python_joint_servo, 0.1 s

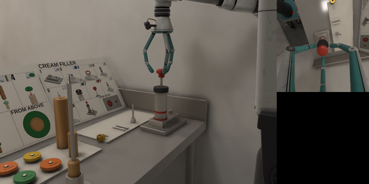R joints 81 77 -74 112 91 -98 76, 485 -457 244, 0 0 -100, 76 -65 0, 57, tips 0 -35 199, 30 18 199, -30 18 199. Torso joints 459. Base. Camera 1 391 371, 56 -80 -22, -82 -57 0
arm.servo_j([1.419, 1.346, -1.286, 1.961, 1.580, -1.710, 1.319])
arm.gripper.move(0.057)
arm.move_thumb(0.000, -0.035, 0.199)
arm.move_index(0.030, 0.018, 0.199)
arm.move_middle(-0.030, 0.018, 0.199)
torso.move(0.459)
base.move(0.000, 0.000, 0.000)

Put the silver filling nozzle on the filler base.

arm.servo_j([1.426, 1.344, -1.281, 1.960, 1.586, -1.721, 1.320])
arm.gripper.move(0.058)
arm.move_thumb(0.000, -0.035, 0.200)
arm.move_middle(-0.031, 0.018, 0.200)
